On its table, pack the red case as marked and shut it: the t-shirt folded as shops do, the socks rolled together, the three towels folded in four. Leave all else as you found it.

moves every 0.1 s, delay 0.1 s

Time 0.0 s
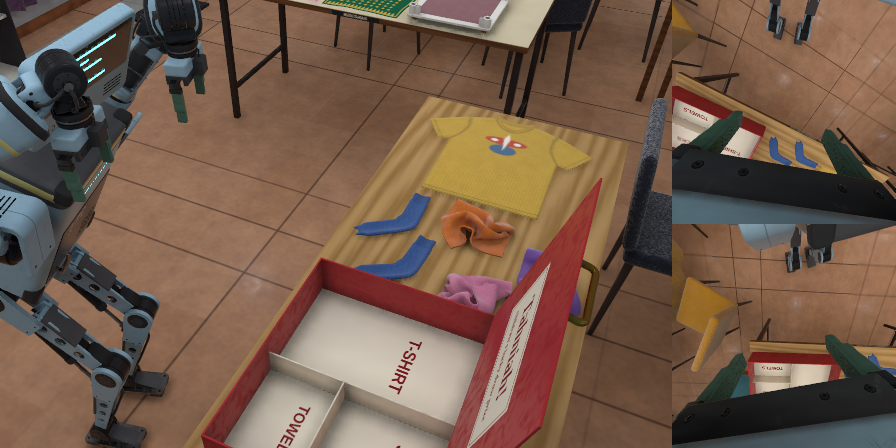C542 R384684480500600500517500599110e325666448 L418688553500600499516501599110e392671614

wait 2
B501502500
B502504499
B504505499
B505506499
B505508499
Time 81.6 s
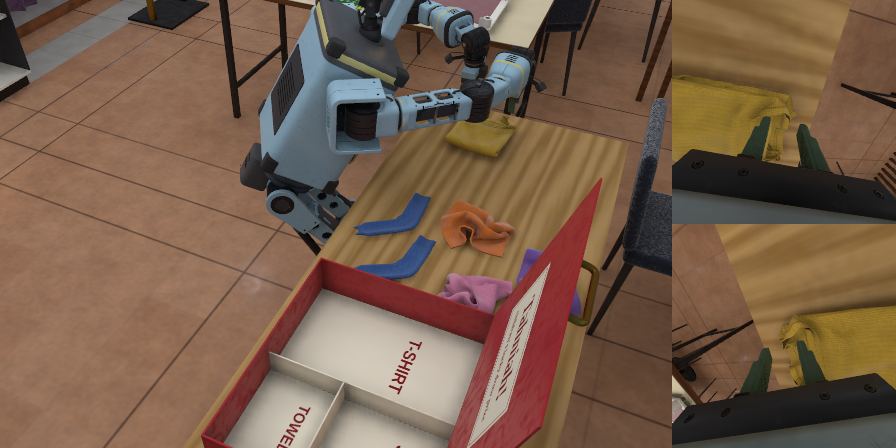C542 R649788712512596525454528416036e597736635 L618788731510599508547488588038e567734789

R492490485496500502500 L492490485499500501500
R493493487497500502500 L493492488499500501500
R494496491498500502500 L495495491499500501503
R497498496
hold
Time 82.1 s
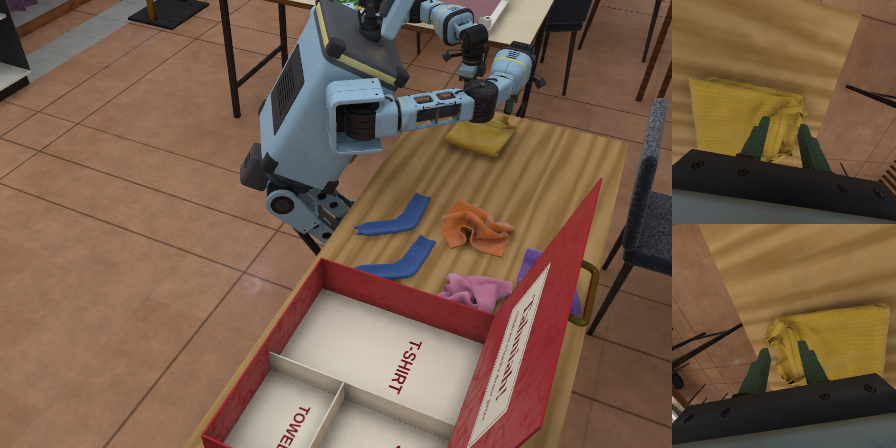C542 R645784706509598519453521414039e599732629 L614784724509599506547491588041e569732787

L500500500
R500500500
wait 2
R502500496 L500501498499500500497
R504499491499500500503 L500501496499500501492
R505499485498500501500 L501502493
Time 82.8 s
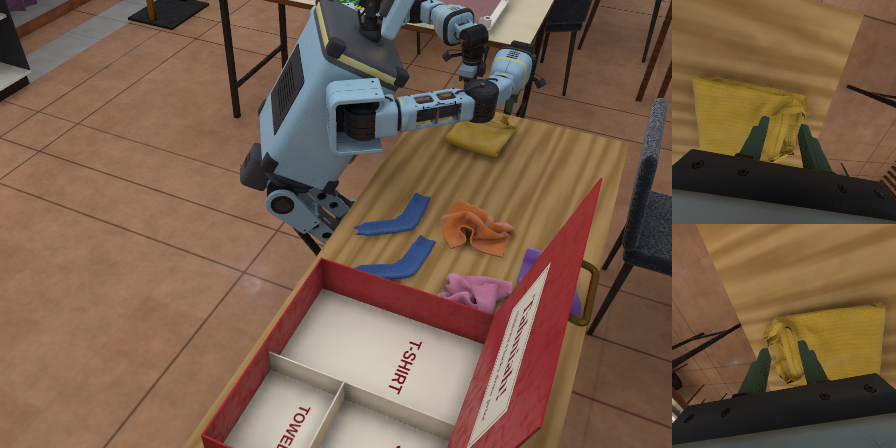C542 R646783705509598519453521414039e599732629 L614784724508599505547491588040e570732786

R506499481498499501500e502495490 L502504491499500501494
R507499479498499501500 L502505490499500502500
R506498479498500501500 L503505490499500502495
R504499479498500501500 L503507491499500502500
R504499479498500501500 L503508491499500501495
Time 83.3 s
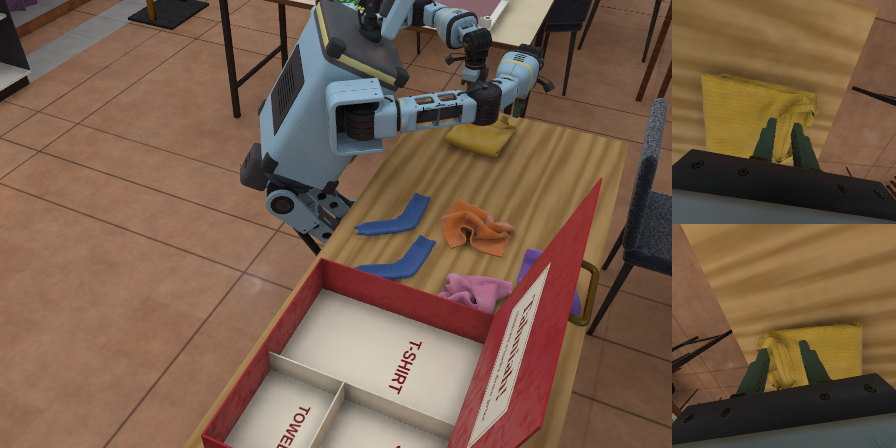C542 R649783695507599515454517413042e600731623 L615786719506600504547494588022e572734783

R502499480498500501500 L503508491499500501500
R501499480497500501503 L504508492498500502494
R499499481497500501500 L504509493
R498500482498500502500 L505509493499500501497
R496500482498500502500 L505510493499500502500
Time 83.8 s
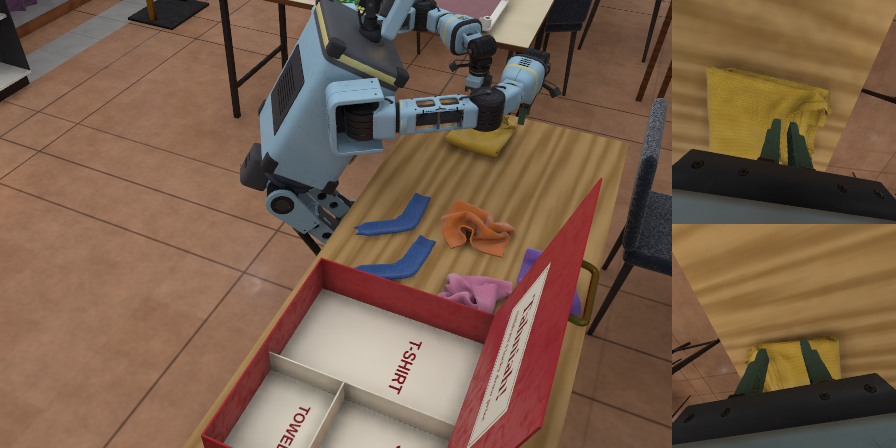C542 R650782684506599511453512412045e601730615 L617790715503600501547498588011e575737779

R495500482498500501500e499495483 L506510493
R493500482498500501500 L506511493499500501500
R491500482497500502503 L506513493499500501494
R489501481497500502500 L508516493
R489500479497500502503 L509518493
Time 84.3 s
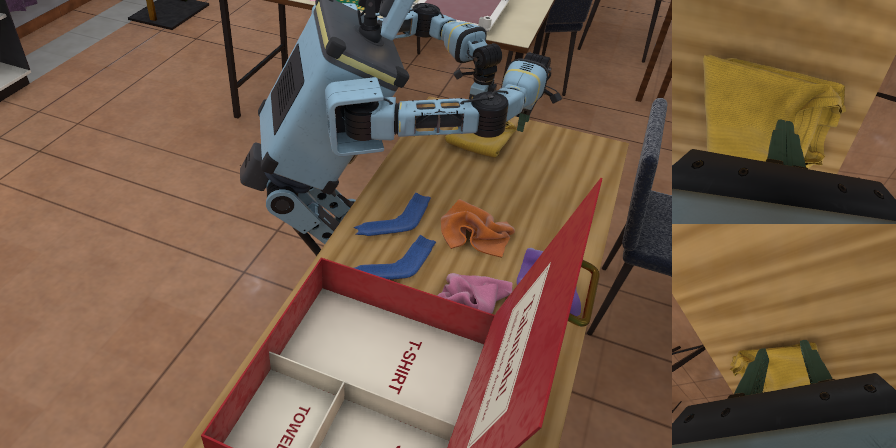C542 R647782673503600507453507412046e601729606 L621797711500600500547501588000e577740774

R489500479497500502500 L509519493
R490500482497500502500 L508517495
R493500487497500502500 L506512497
R495500491 L505508500
R496500494 L507504506
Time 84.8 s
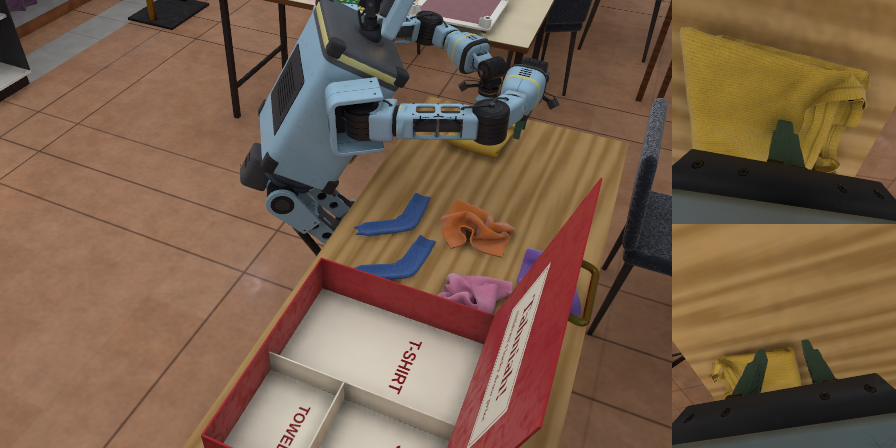C542 R642782663501600501453501412049e600729597 L625806708500600500547501588000e579745769

R496500497499500500500 L509502513
R496500500 L511501519
R497500501 L511501521
R498500501 L511500521502500499500
R498500501 L511500519503500498500
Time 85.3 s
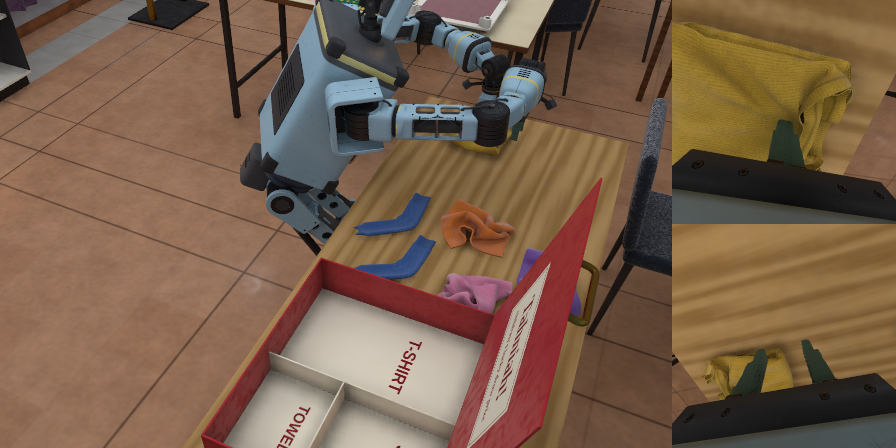C542 R640782662500600500453500412049e599729596 L630807716500600499547501588000e578745772

L507500512
R499500500 L502500504501500499500
hold
hold
hold
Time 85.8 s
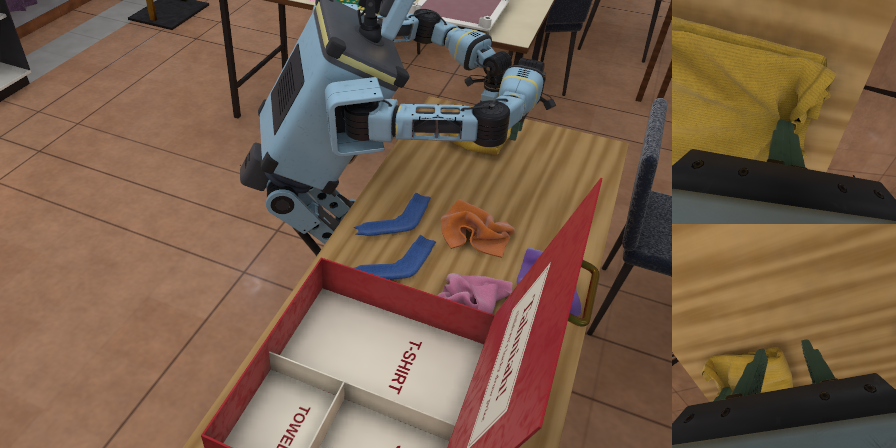C542 R640782662500600500453500412049e599729595 L633807721502600502547497588000e577744773

R499500501 L505500509502500499500
R498500501 L510500518504500498500
R497500502 L511500521504500498500
L510500518504500498500
R498500501 L508500514504500498500
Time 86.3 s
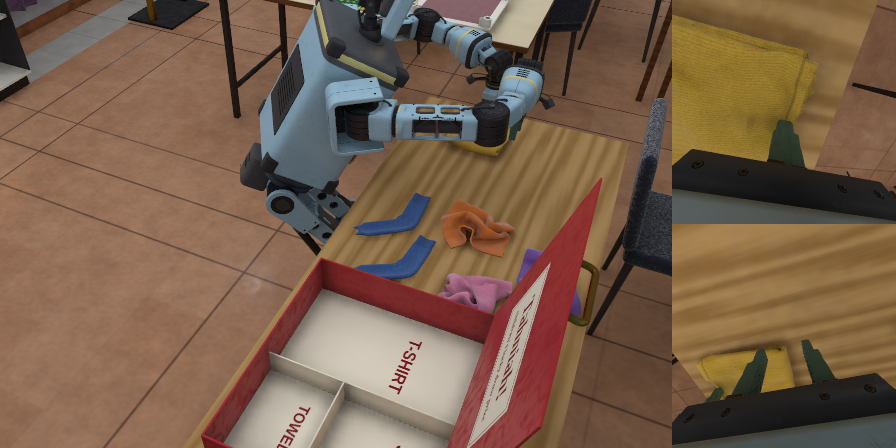C542 R639782662500600500453500412049e599729595 L636807727504600507547492588000e577743774

R497500501 L506499511504500498510
R497500501 L503494508502500499507
R498500501 L501487505
R498500501 L499481504500500500506
R498500501 L497478504500500500510
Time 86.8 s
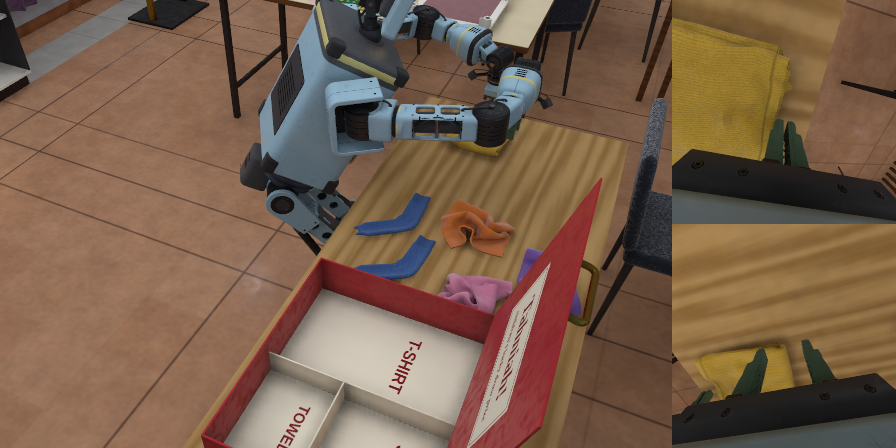C542 R638782663500600500453500412049e599729595 L639804733506599512547487587004e576741775

R498500501 L496480502
R497500502 L495484501499500500504
R497500502 L494487500498500501500e496491507
R498500502 L492487498497500501505
R498500502 L491487495497500500500
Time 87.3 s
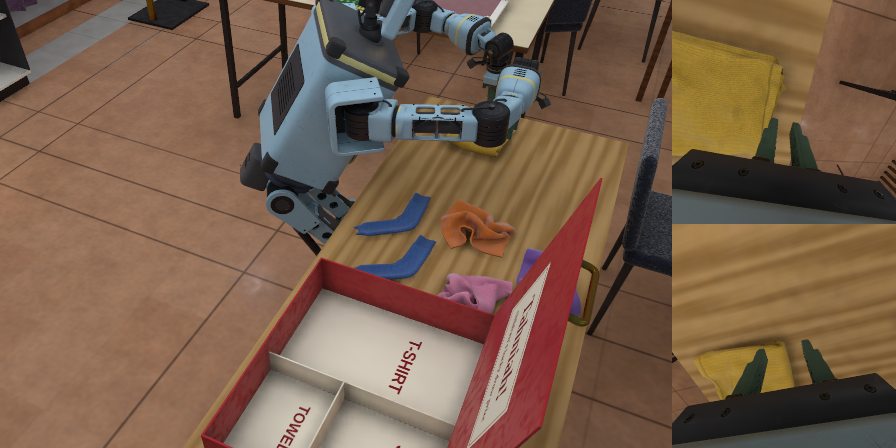C542 R636782664500600500453500412049e599729595 L636794734506599510547488587018e575736779

R498500502 L490488494497500500505
R498500503 L489488493497500501500
R498500503 L487489491498500501505
R498500503 L485490489498500500500
R498500503 L484491488497500500505
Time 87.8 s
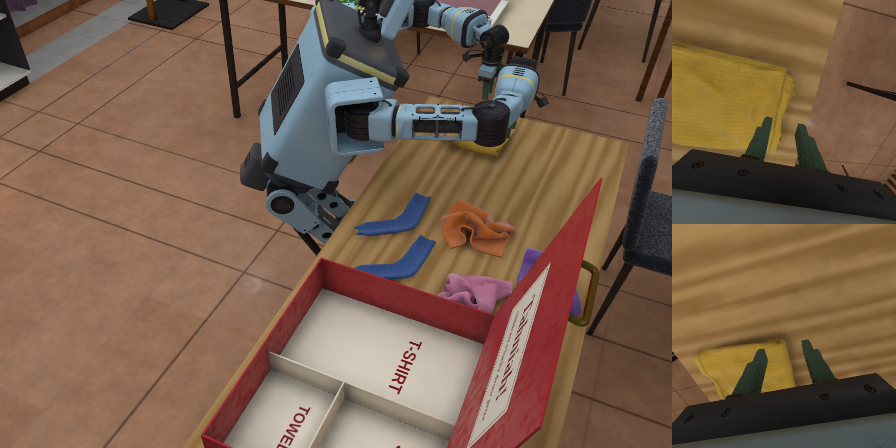C542 R635782665501600500453500412049e599729596 L630787730506600505547493588033e573734782

R498500503 L483492486497500501500
R498500504e500497502 L482493484497500501505
R498500504e500497502 L481494483497500501500
R498500504e500498502 L480495483497500501500
L483497486
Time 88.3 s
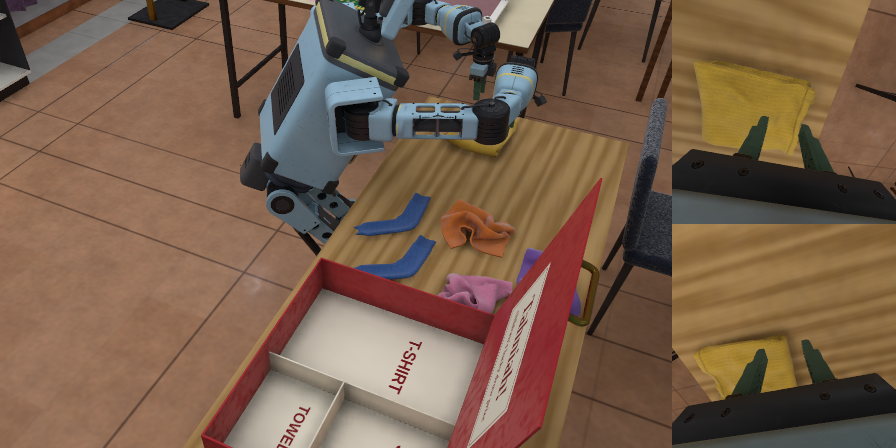C542 R634782667501600500453500412049e599728597 L621783722505600499547498588043e572733783

R499500502 L489499490499500500500
L494500494
R500500500 L498500498499500500503
hold
hold
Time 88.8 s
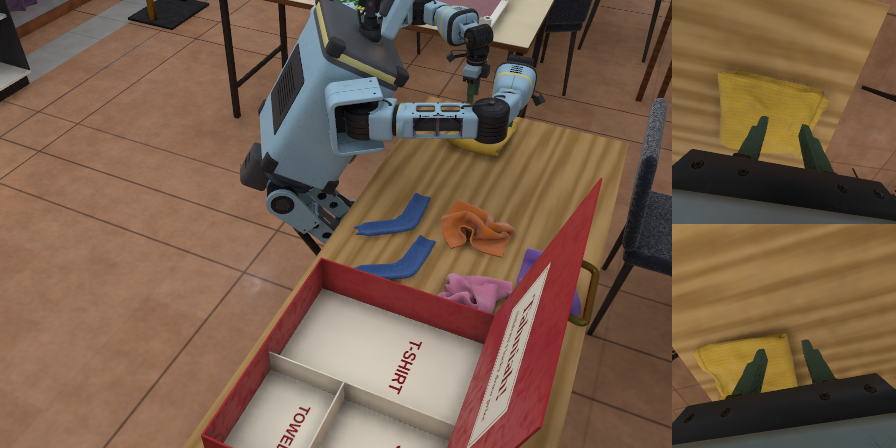C542 R633782668501600500453500412049e599728598 L615782717505600497547500588046e572732783

hold
hold
R499500501501500500500 L495500493501500500500
R498501503502500500503 L488501485502500499500
R498503505503500499500 L481502476503500499500
R497504506503500498500 L477503470503500499503
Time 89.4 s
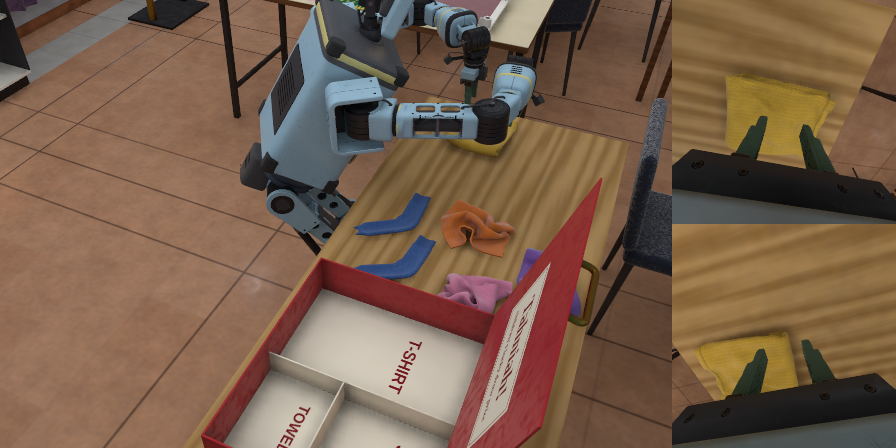C542 R633782669501600502453502412052e599728597 L612782712506600499547498588046e573732782

R496506506504500499500 L477505470504500498500
R496508506504500499500 L479506474504500498505
R497510506504500498500 L482508477503500498500
R497512506504500498500 L485510480503500499500
R497513505504501498500 L489511485504500499500e507499482
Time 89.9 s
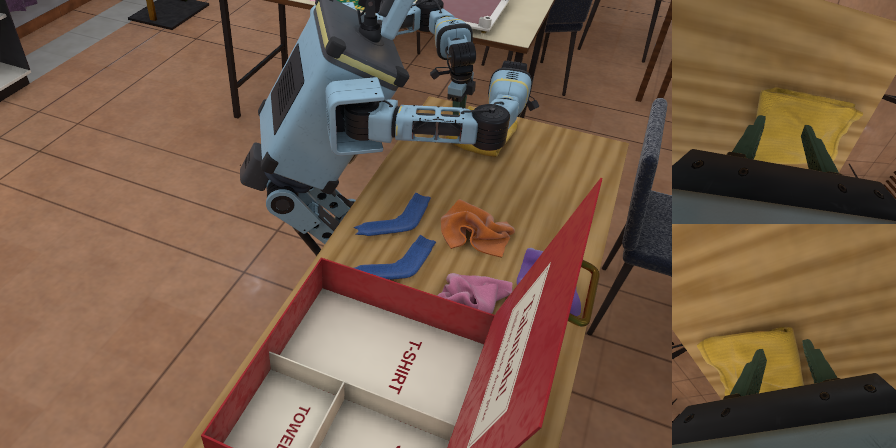C542 R631787672504600509453510412052e599731595 L601786697509599506547490588051e579732770

R497514505503501498500 L492513489504500498500
R496519505503500499500 L494519492503500498500
R496523504503499499500 L497525494503500499500
R498520503502500499500 L499523496
R499515502501500499500 L499517498501500499500
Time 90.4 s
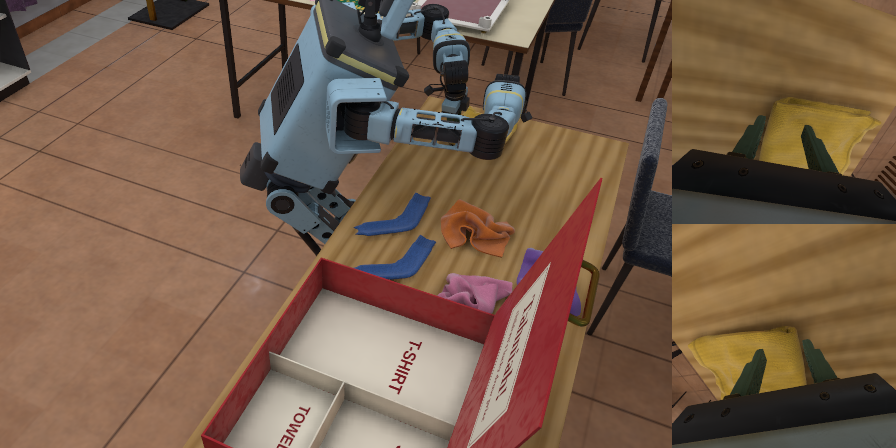C542 R629797674506599515453516413052e599737593 L598796692511598513546483587051e583735761

R499508501 L500509500
hold
hold
hold
R499506500 L500506500
R498511499e500503499 L499512501
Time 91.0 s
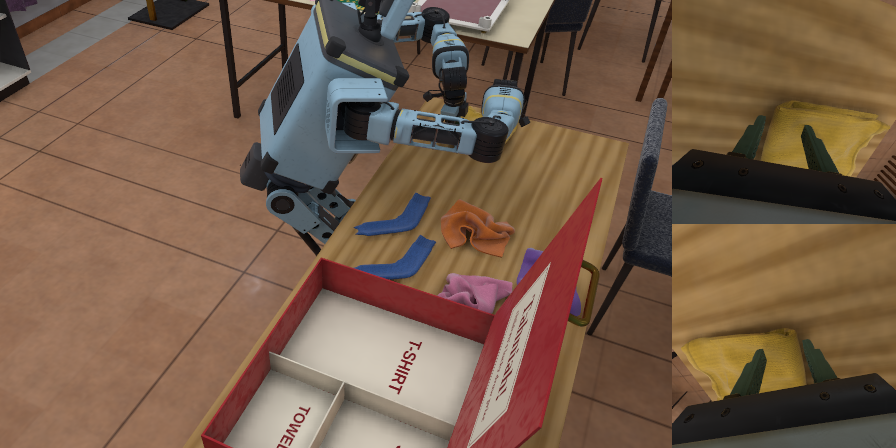C542 R629800675507599515453517413052e599740593 L598800692512598513546482587051e583738760

R498514499e499504497 L499514501
R498512499e499504498 L500512501
R499507499 L500507500
hold
hold
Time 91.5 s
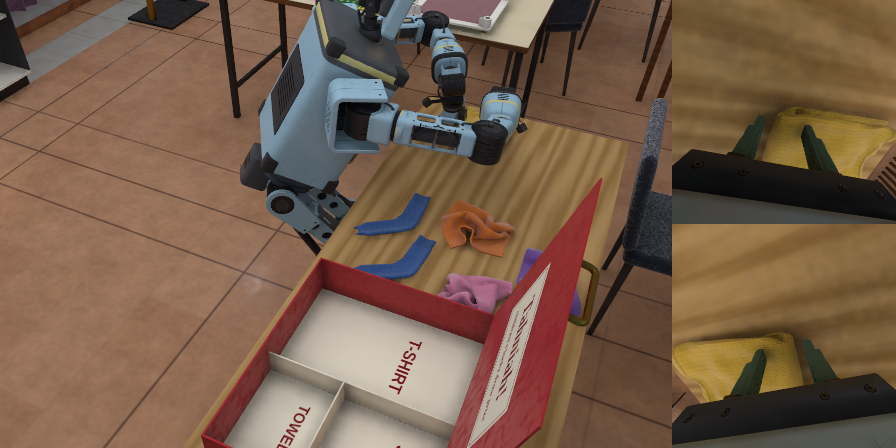C542 R628805674507599515453517413052e598742593 L597806692512598514546482587051e583741760

hold
R500503500 L500502500
R500507500 L500506500
R500509500 L500509500
R500509501 L501509500
R500508501 L501507501
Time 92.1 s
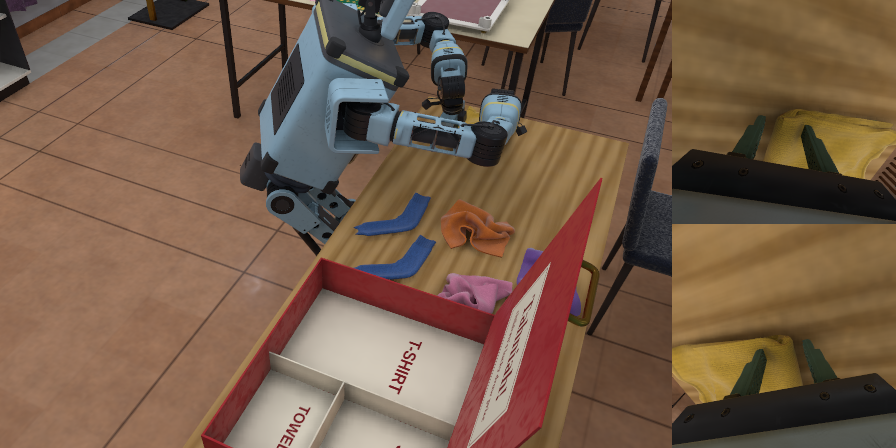C542 R628808674507599515453517413052e598743593 L597808692512598513546482587051e583742760

R500505500 L500504501
R500503500 L500502500
R500502500 L500502500
L500502500
R500502500 L500502501
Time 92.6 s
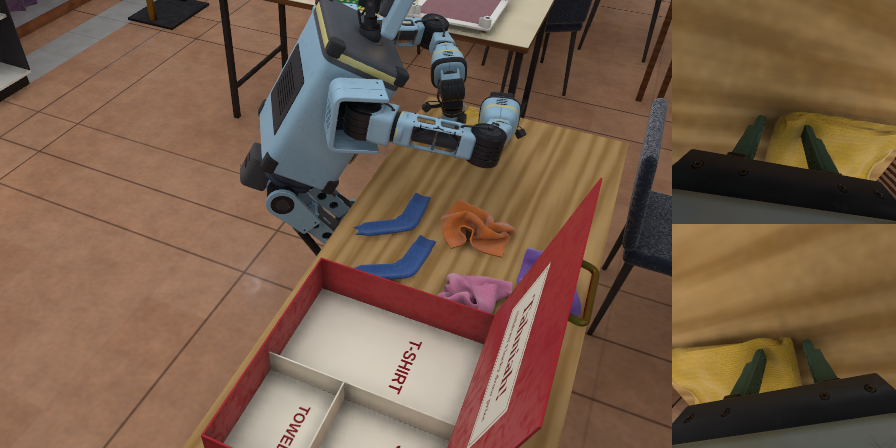C542 R628810674507599516453517413052e598744593 L598810692512598514546482587051e582744760

L500502500
hold
hold
R500502500500500500495 L501501500500500500495
hold
L501502500
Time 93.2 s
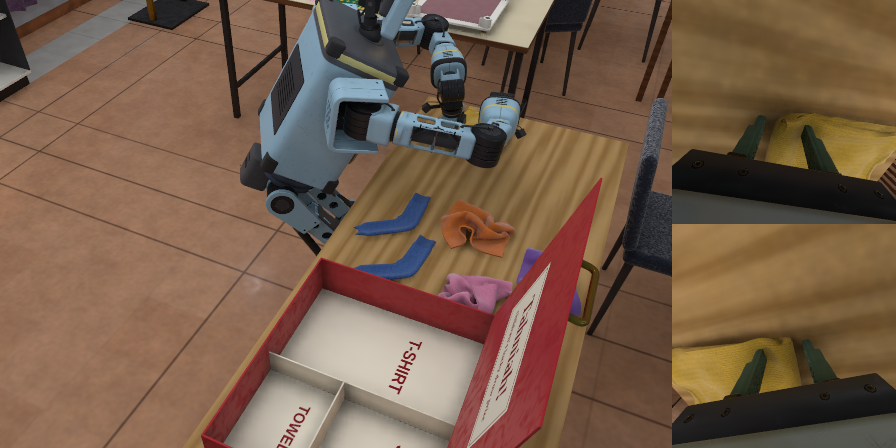C542 R628810674507599515453517413046e598744593 L598811692512598514546482587050e582744760

hold
R500502500500500500494 L500502500500500500495
hold
hold
R500502500
R500502500500500501494 L500501500500500500494
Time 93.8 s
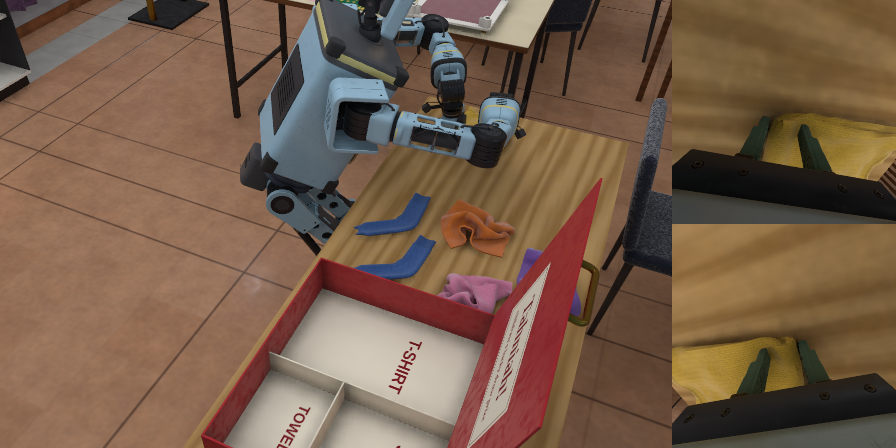C542 R628811674508598515454517413041e598745593 L598811692512598514546482587041e582744760

hold
R500502500500500500497
R500502500500500500490 L500502500
hold
R500503499500500501509 L500501500
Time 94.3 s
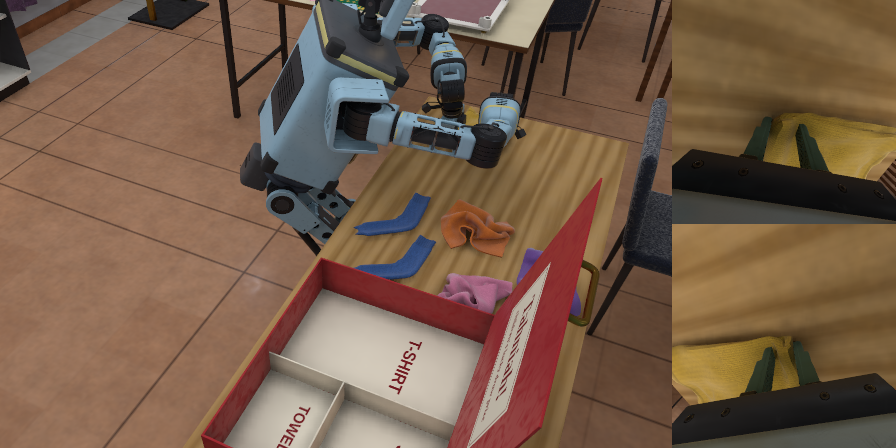C542 R628811675507598516454518413026e598745593 L598811693513598514546482587035e582744760

hold
hold
R500502499499500500494 L500502500500500501494
hold
hold
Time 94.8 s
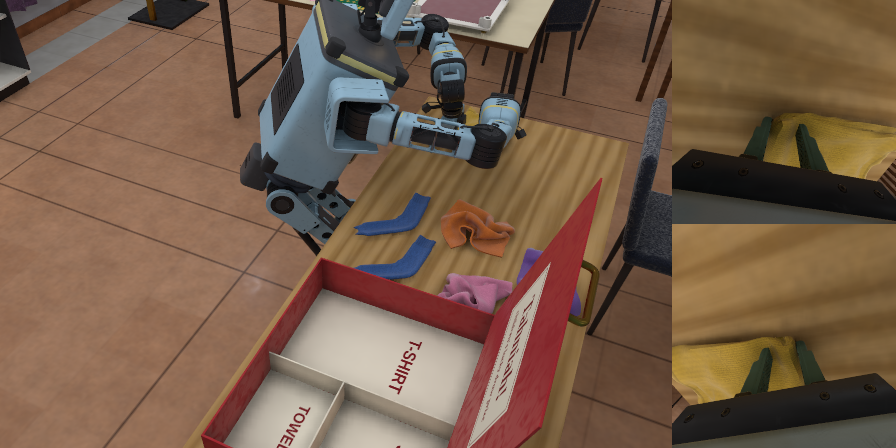C542 R628811675507598516454518413030e598745593 L598811693512598514546482587033e582744760

hold
R500502499500501500494 L500502499499500500494
hold
R500503499499500501500
hold
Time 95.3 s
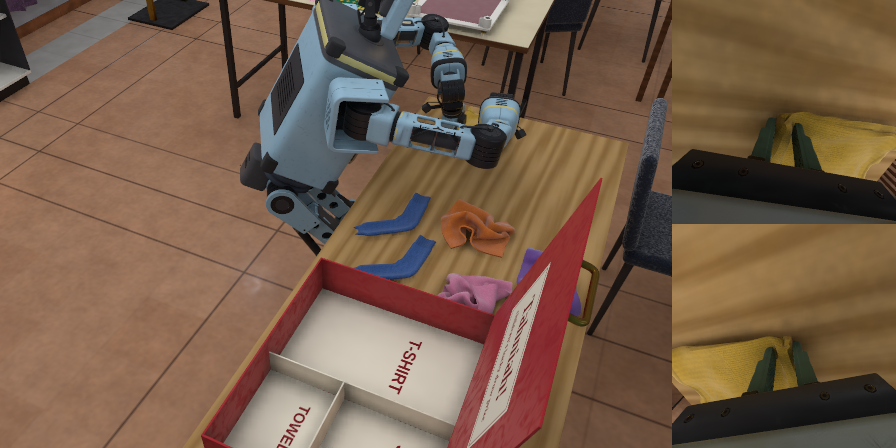C542 R628811675508598517453518414024e598745593 L598811693513598514546482587024e582744760

R500503499499500500493 L500502500500500501494
hold
R499503499 L499502499
hold
R500503499500500501493 L500502499499500500493
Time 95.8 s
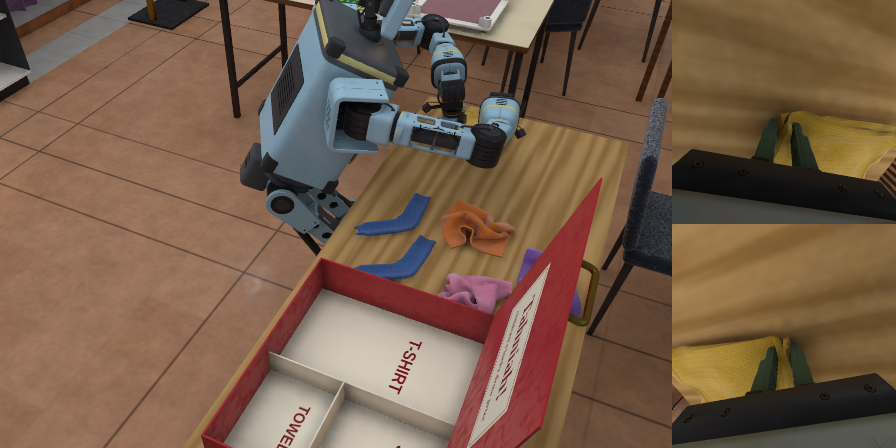C542 R628810675508598516453518413018e598745593 L598811693512598514546482587019e582744760

hold
R499503499
L500502501
R500502499499500501495 L500502501500500501494
hold
hold
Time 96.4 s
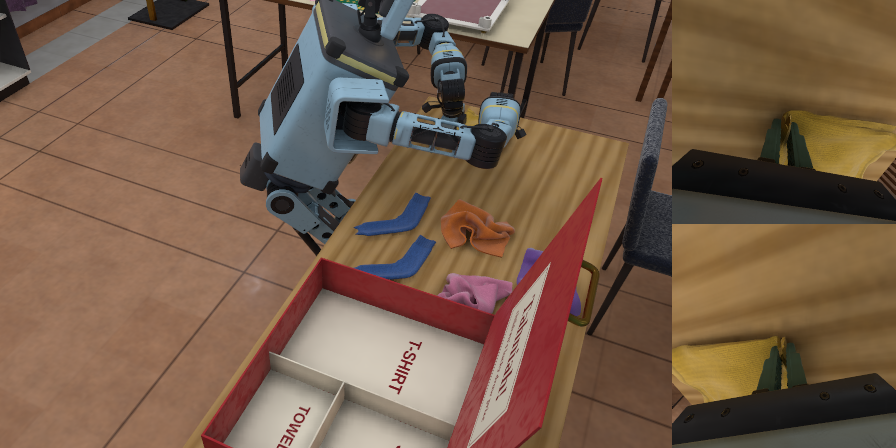C542 R628810675507598516453518413009e598745593 L598810692512598513546482587010e582744760

hold
R500503499 L499502500500500500495
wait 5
R500502499 L499502500
hold
hold
hold
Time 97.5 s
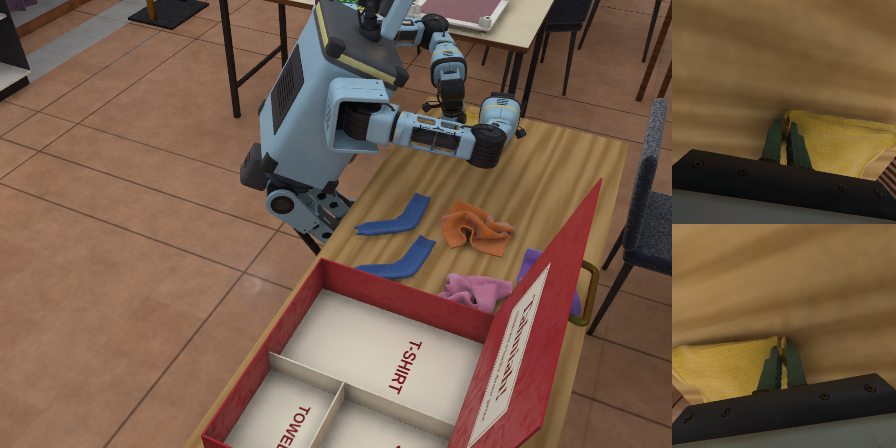C542 R628810675507598516453518413009e598745593 L598810692513598514546482587009e582743760

R500503500
hold
R500502499
hold
hold
hold
R500503500
L500502500
R500502499
L499502500
hold
hold
hold
hold
R500503500
hold
R500502499
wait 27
R501498501499500500500 L500497501499500501500
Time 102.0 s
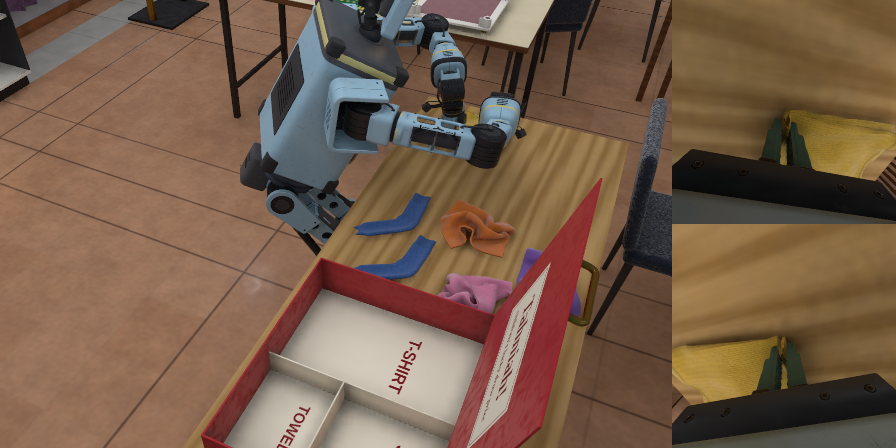C542 R628810675507598516453518413009e598745593 L598810692513598514546482587009e582743760

R501492502498500501500 L501491503498500502500
R503483504497501502500 L502483504498501503500
R504476506497501502500 L502477505497501503500
R504473506497500502500 L502474505496501502500
R503474505496500503500 L503474505496501502500
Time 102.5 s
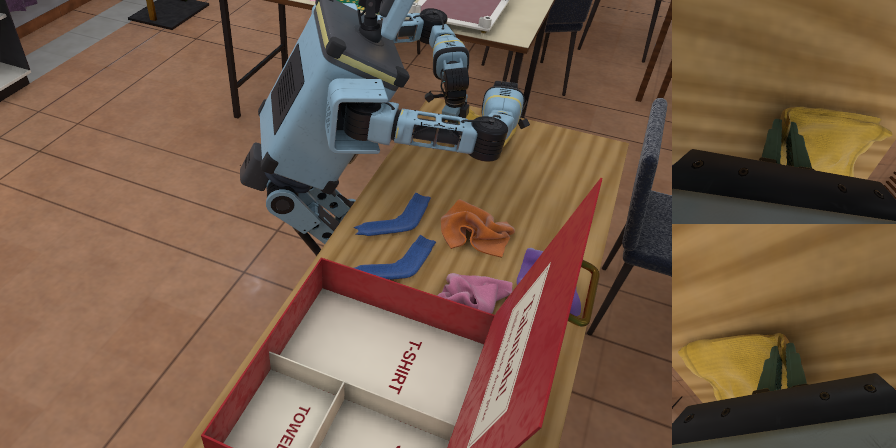C542 R629802676504599512452513413008e599741597 L598802694509599509548488587009e582740764

R503473505496501503500 L503474505497501503500
R503474505496501503500 L503474505497501503500
R503474504496501502500e502482514 L502474504496500503500
R502474504497500502500 L502475504496500503500
R501474503497500502500 L502474504497501503500
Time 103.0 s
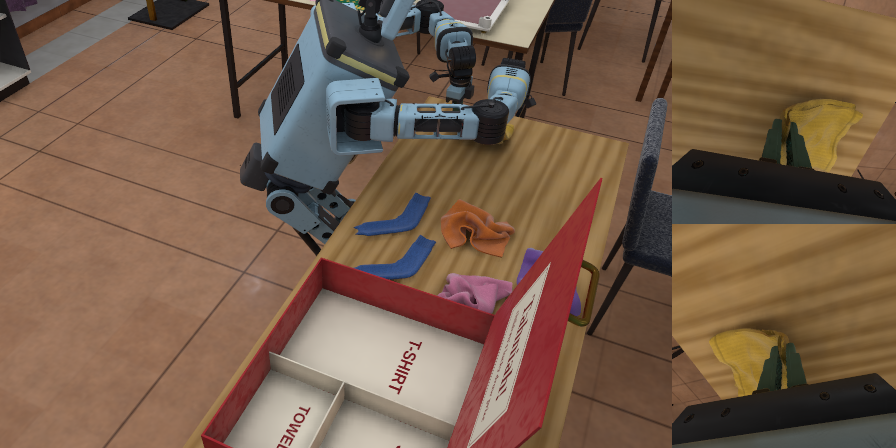C542 R631787679500600504451504413008e601733604 L600787697505600502549496587008e579734770

R501474503497501502500 L502474503497501502500
R502473502 L502473503498501501500
R501472502 L501473503
R502471502500501500500 L501472503
R501472502e498482506 L502472503500501500500
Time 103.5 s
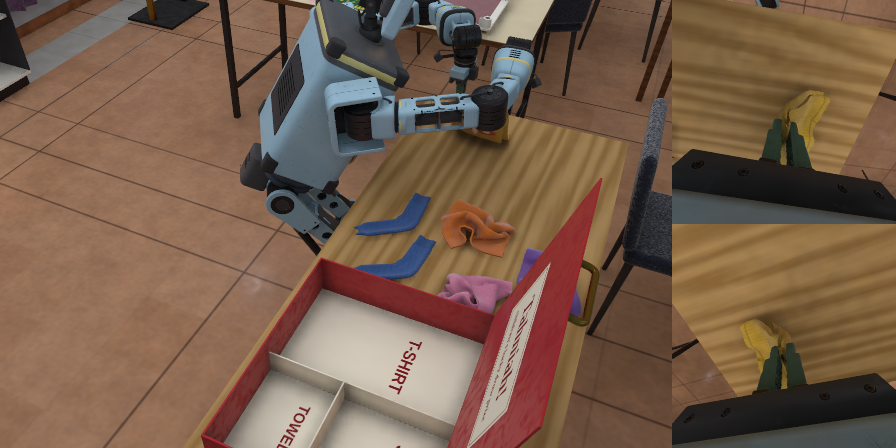C542 R631772680498600501450500413008e600725609 L601772698502600498550501586008e578728773

R501471502 L502472503
R501471502500501500500 L501472503500501501500
R501473501 L501473502
R501474501500501500500 L501473502500501500500
R500476501 L501475501e497483498
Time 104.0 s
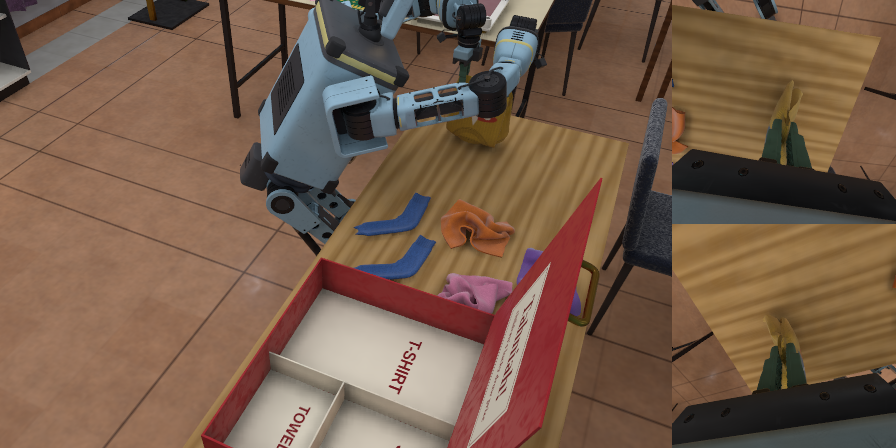C542 R632756681497600501448500414008e599717612 L602756700502600498552501586008e577720772

R500477501500501500500e496486505 L501477501500502500500e495477499
R500479499500503500500 L500479500500503500500e494477499
R499479498500505500500 L499480499500504500500e496482497
R496483496500506500500 L498483497500505500500
R494483494500507500500 L497483496500506500500
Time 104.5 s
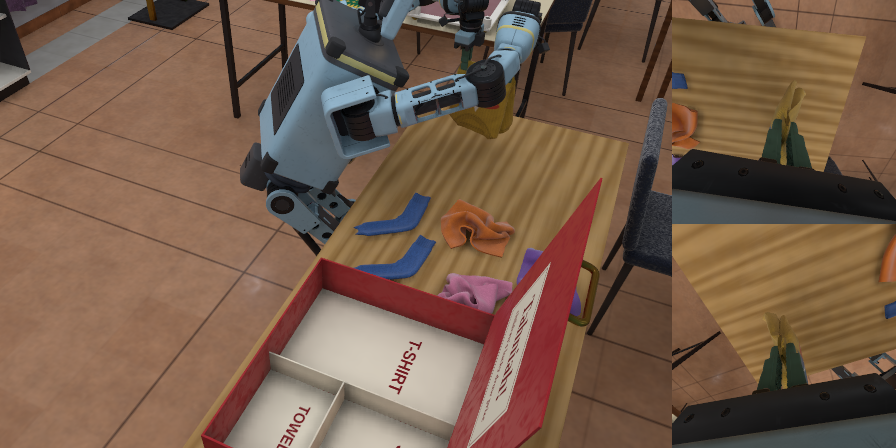C542 R631744681497600502443500418008e597710614 L601744700502600498556501583008e575709771

R492483490500507500500 L495483494500506500500
R490482487500507500500e495486486 L494483492500506500500
R487484485500508500500e493483482 L493484490500507500500e497485492
R485485483500508500500e493485480 L492485489500506500500e495480492
R483486480500507501500e493490478 L491485488500506500500e497484491
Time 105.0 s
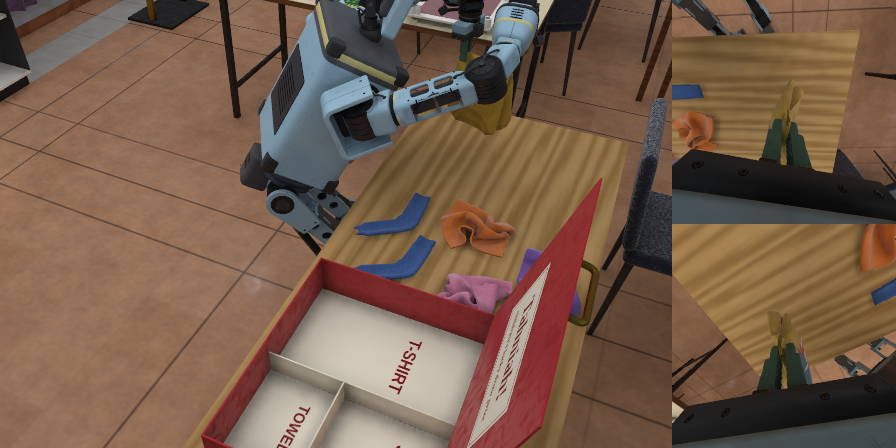C542 R626735674498600502432500426008e595703607 L599735696502600498565500576008e574704767

R482486479500507501500 L490486487500506500500e499489489
R481487478500507501500 L489488486500506501500e500492488
R480488476500507501500 L489488485500507501500
R479490475500507501500 L488489483500507500500
R479491475500507500500 L488491483500506500500
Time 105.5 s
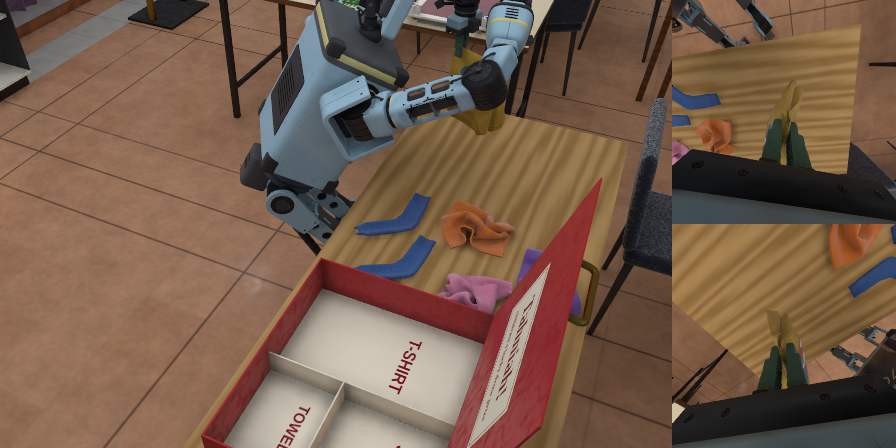C542 R616728662498600503423500436008e591699593 L593728688501600498574501567008e574697761

R483493479499506500500 L490494487500505500500
R488495486499504501500 L493496491
R494498494 L497498496499501500500
hold
L500500500500501500500
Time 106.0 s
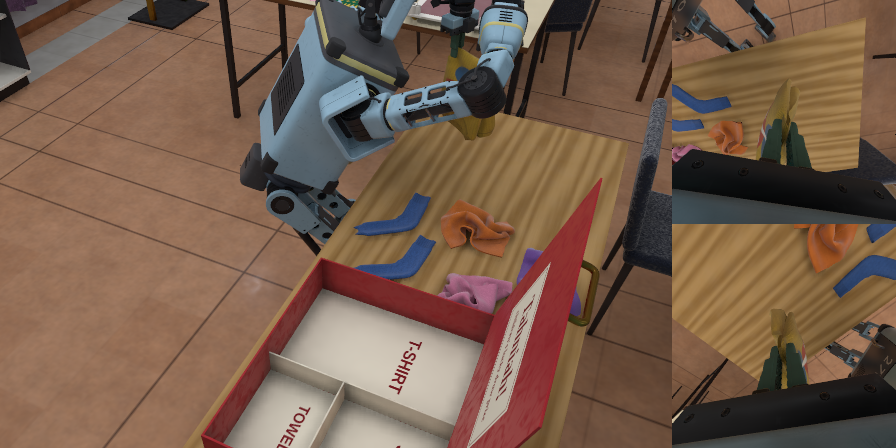C542 R609725653498600502418500442008e587698583 L589725682501600497578501563008e574695755

hold
hold
hold
hold
hold
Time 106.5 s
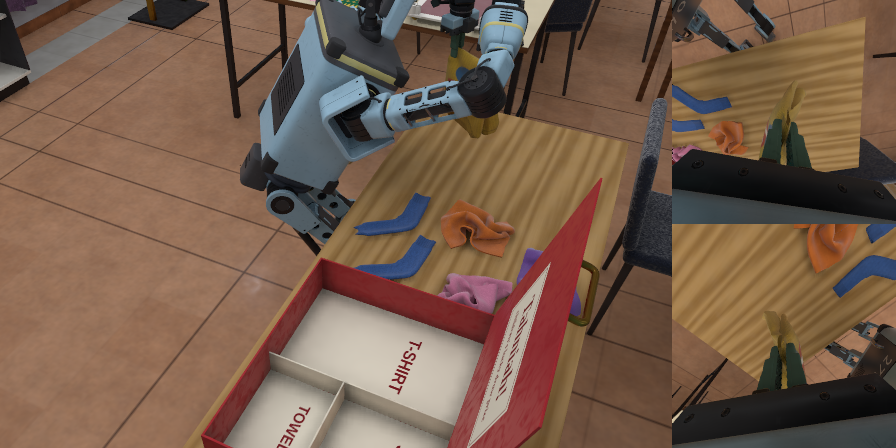C542 R609725653498600502418499442008e587698583 L589725682501600497578501563008e574695755

hold
hold
hold
hold
hold
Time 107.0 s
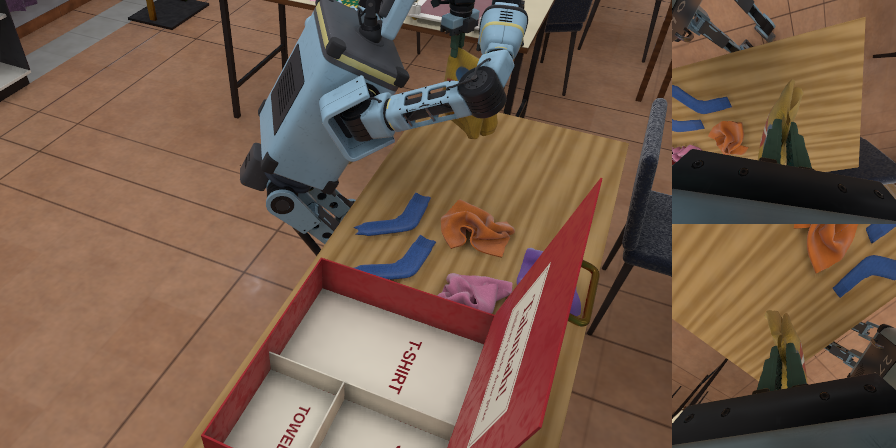C542 R610725653498600502418499442008e587698583 L589725682501600497578501563008e574695755

hold
hold
hold
hold
hold
